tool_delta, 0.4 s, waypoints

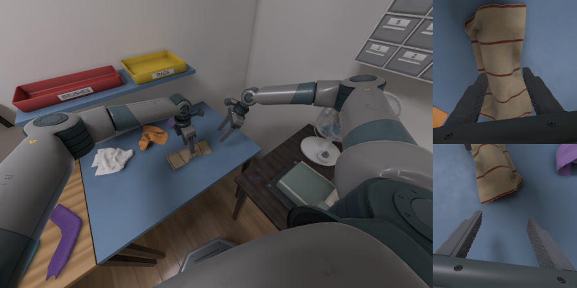R 23 565 555, -50 87 -3, -8 0 100, 77. L -142 585 479, 0 100 0, 56 0 -83, 61. Base. Head -23 49. Camera 649, 0 76 65, 100 0 0

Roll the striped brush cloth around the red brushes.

R516509505493493513495 L495496486500500491500 B500500500
